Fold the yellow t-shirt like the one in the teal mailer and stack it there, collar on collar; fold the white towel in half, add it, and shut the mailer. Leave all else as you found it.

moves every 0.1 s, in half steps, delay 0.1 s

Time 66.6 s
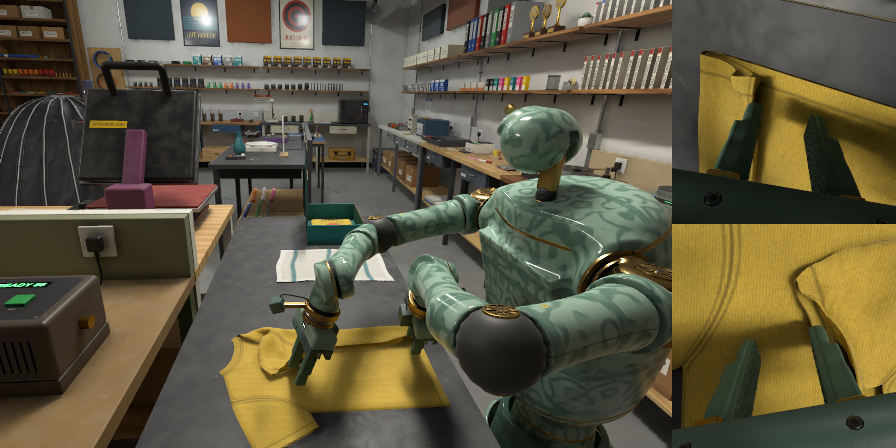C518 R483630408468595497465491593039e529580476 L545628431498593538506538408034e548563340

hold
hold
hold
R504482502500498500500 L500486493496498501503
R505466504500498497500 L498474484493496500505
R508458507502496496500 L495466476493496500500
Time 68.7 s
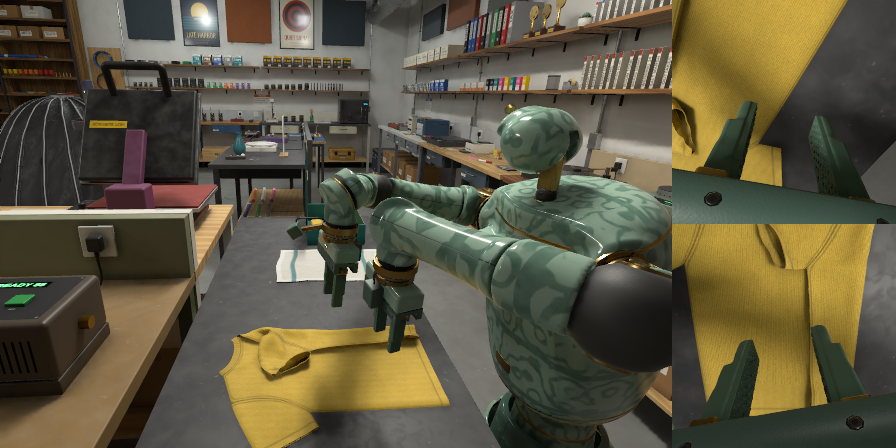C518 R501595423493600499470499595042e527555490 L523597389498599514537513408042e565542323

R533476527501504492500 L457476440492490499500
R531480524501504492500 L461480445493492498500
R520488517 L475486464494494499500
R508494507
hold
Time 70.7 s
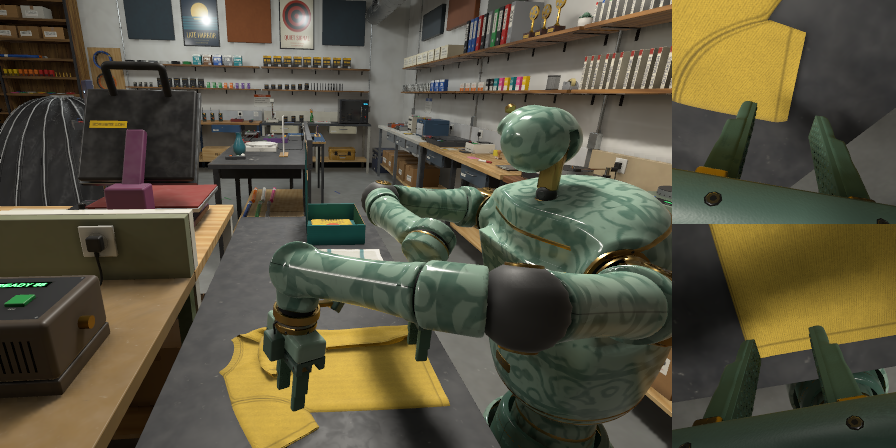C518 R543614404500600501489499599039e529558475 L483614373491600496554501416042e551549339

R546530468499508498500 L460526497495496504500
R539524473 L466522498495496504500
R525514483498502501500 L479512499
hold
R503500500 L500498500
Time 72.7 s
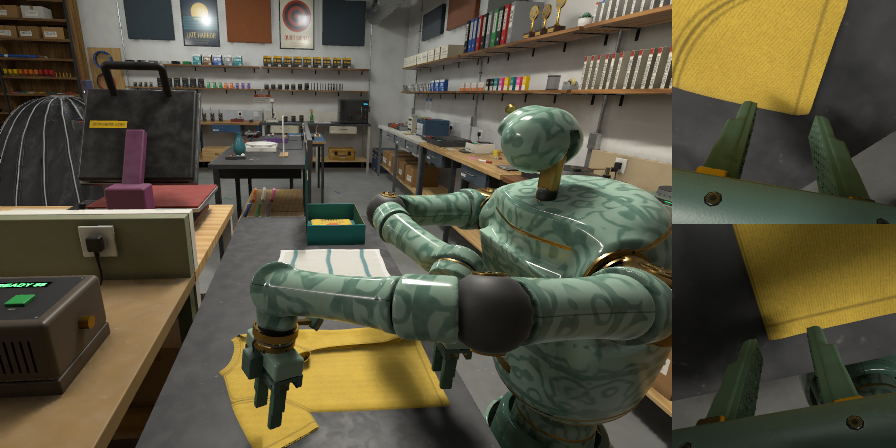C518 R552623397500600500494500600036e531563466 L475623372489599492557500418042e546556346

R499542506 L503542500500496500500
R499536506 L503536500
R500522503 L503520500501498502500
L501508502
R501498502500500500500
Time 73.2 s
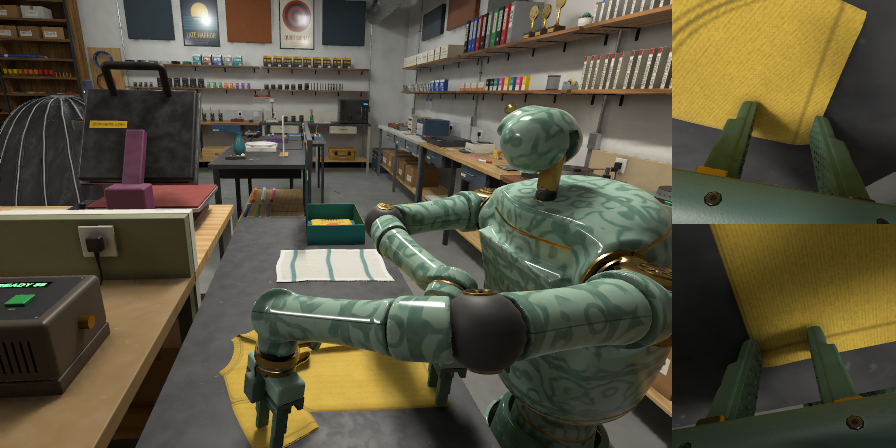C518 R551633399500600500493500600036e531570467 L475633372489599492559500419042e545562346

R501498502
hold
L502498499
L502500499
R500502500 L500502500
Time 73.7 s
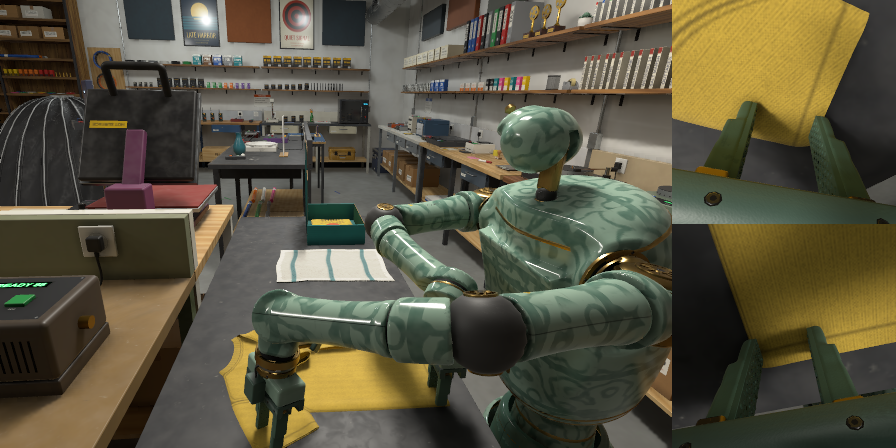C518 R551633399500600500493500600036e531570467 L475633372488599492559501420042e545562346

R500504500 L500504500
R503506500 L500504500
R503504500 L502506499500500500497
R503504500 L500506500
R500506500 L500506500
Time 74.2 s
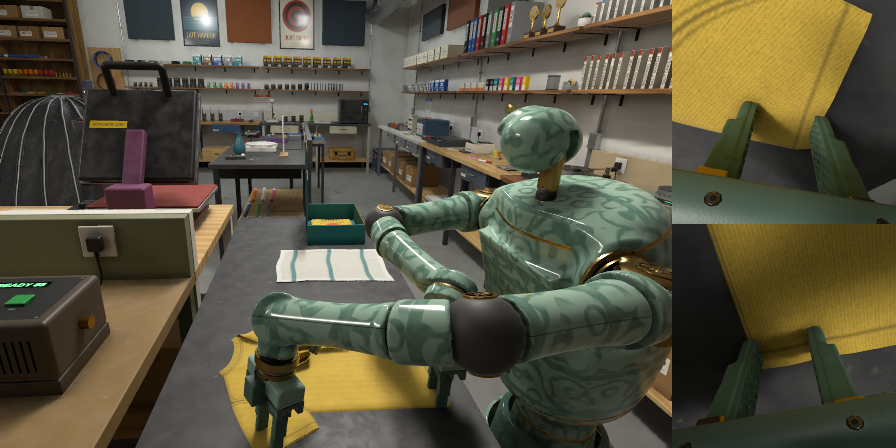C518 R551634399500600500493500600036e531571467 L475634372488599492559501420039e545563346

hold
hold
R500504500
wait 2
R501504502500500500494 L500506500500500500497
R500504503 L500506503
R499504506500500500490 L498506504500500500492
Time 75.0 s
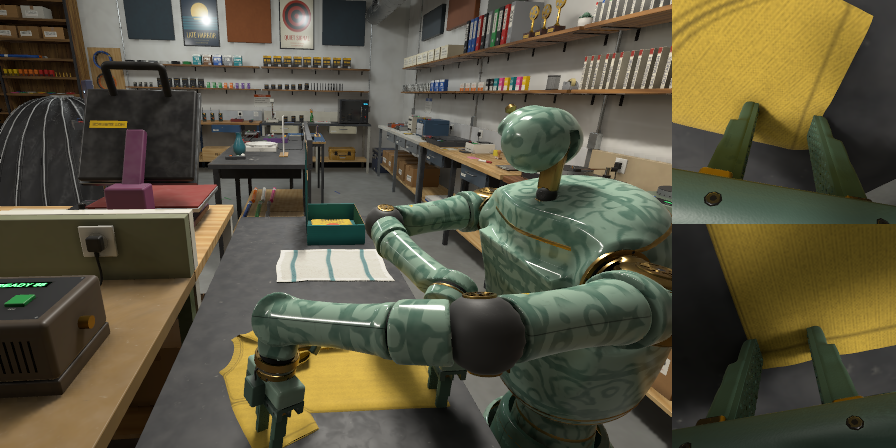C518 R551634399500600500493500600034e531571467 L475634372489599492559500420037e545563346

R499504506500500500497 L496506505
R499504506 L496506505500500500497
R499504506 L498506507
R499504506500500500490 L498506507500500500494
R500506507500500500490 L498506507
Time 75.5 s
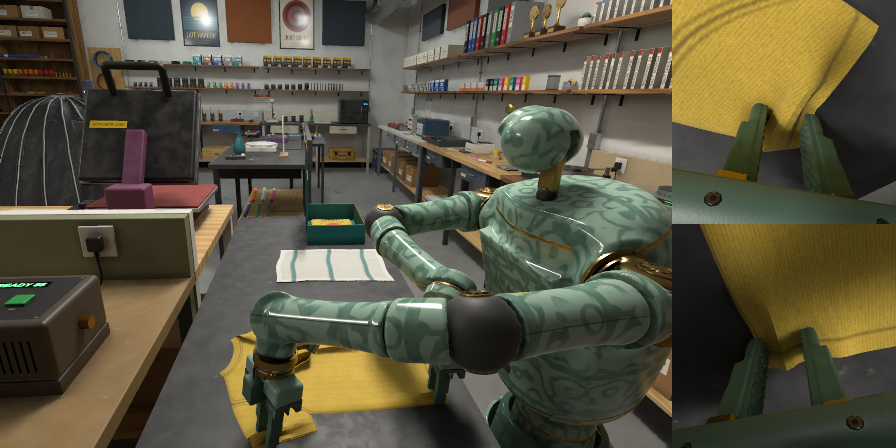C518 R551634400500600500493500600027e530570468 L474634373489599492559500420026e544563348

R500504507500500500497 L496506505502500499496
R499504506 L496506505
R499506506500500500495 L498506507500500500495
R500504507 L498506507
R500504507500500500497 L498506507500500500496
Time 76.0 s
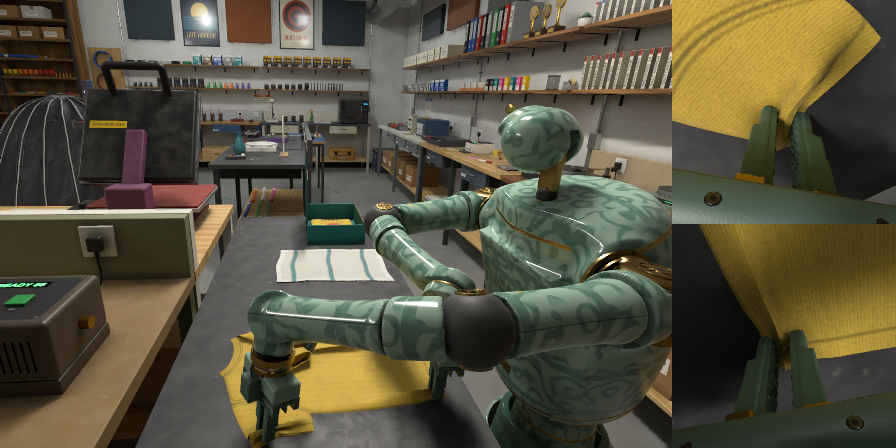C518 R551634401500600500493500600011e530570469 L473634374489599492560500420012e543563349

R499506506 L498506507
R499506506 L498506507
R499504508 L496506505
L496506505
hold
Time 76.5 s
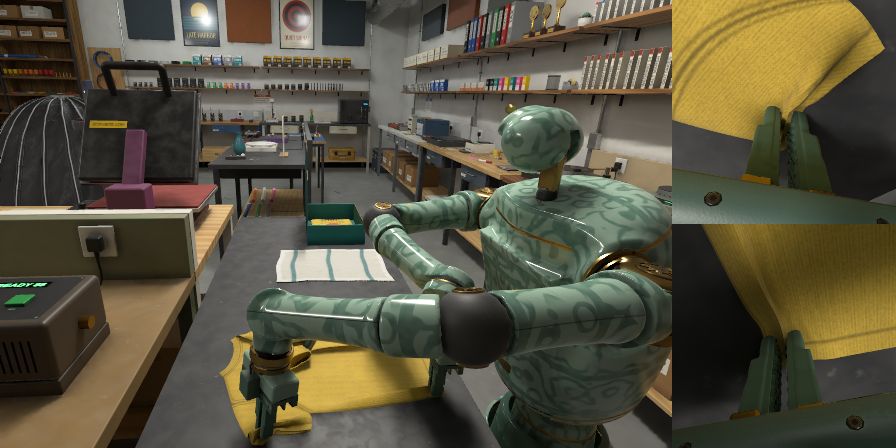C518 R551634402500600500493500600006e530570470 L472634375489599492560500420007e543564351

hold
R500506503
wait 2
R500502503499500498500 L502496509500504500500
R499498506 L500486517500508500500
R500496507497500500500 L499478521501510502500
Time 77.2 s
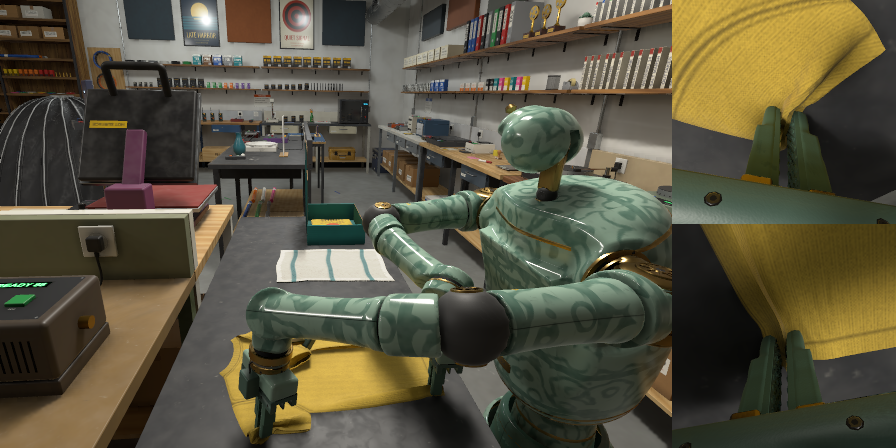C518 R551634403500600499493501600006e529570471 L472634376489599492559500419007e543564352

R500492507496500501495 L500474520501508502495
R501490504494500499500 L500474520498508501500
R499490506494500499500 L500474523498510501500
R500490507494500499500 L501474524500510500500
R500490507494500499500 L501472524500510500500
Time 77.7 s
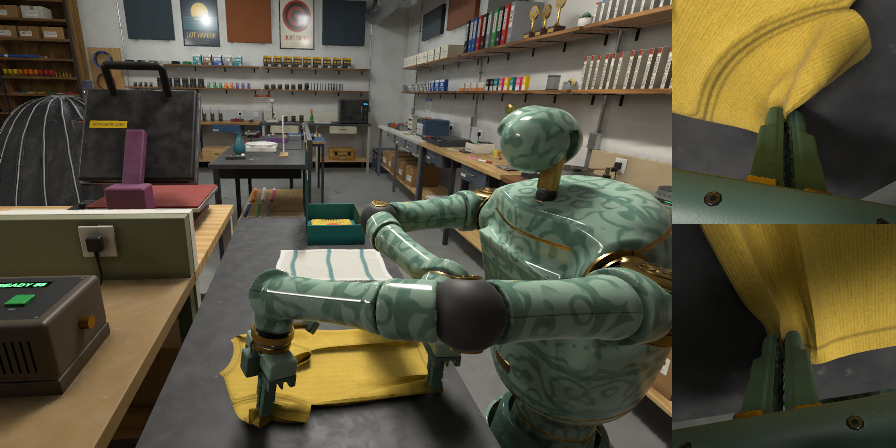C518 R551632404501600495493505600004e528570475 L472628381487599492552500415003e542560354

R500492507494500499500 L499472526498510501500
R499492508494500499500 L499472528498512501500
R502492509494500499500 L500474530500512500500
R502490509493500500500 L500472530501514502500
R500490510492500499500 L500468533500514503500
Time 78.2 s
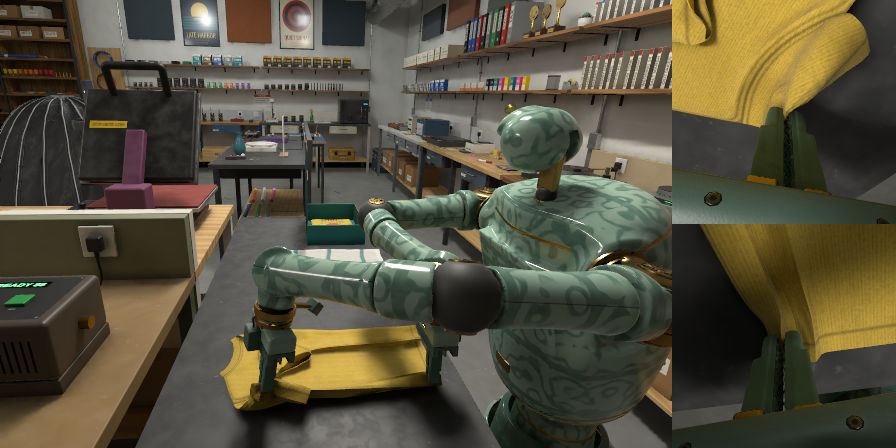C518 R550630406501600491493510599004e527570479 L471621388486599493543500410003e542556358

R500492513492500499500 L499468536500516503500
R500492513492500499500 L497468540500516503500
R500492513490500500500 L499468541500516503500
R501492512490500500500 L499472541500518503500
R500494513490500500500 L500476540500518503500
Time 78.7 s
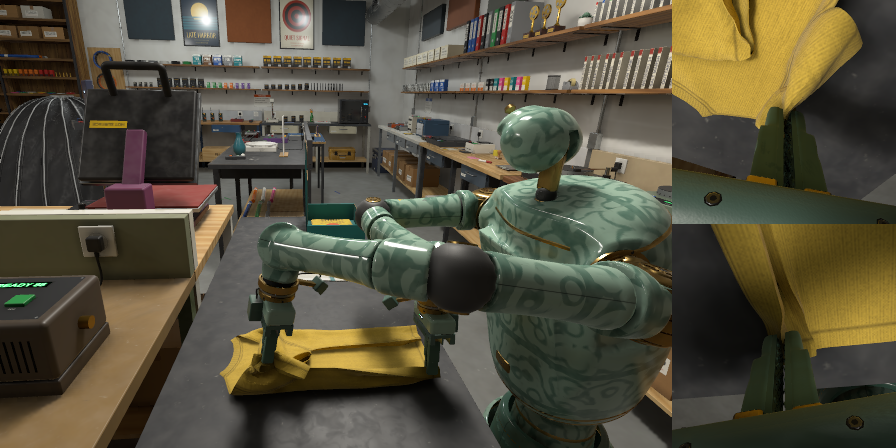C518 R550628409502598483493517598004e526571486 L471613398483598495530501405003e542552363

R501496512489500498500 L499486538500518503500
R500498510489500498500 L499496536500518503500
R500500510489500498500 L501508534501518504500
R500502507489500498500 L500514533502516506500
R503504508489500498500 L500522530502516506500
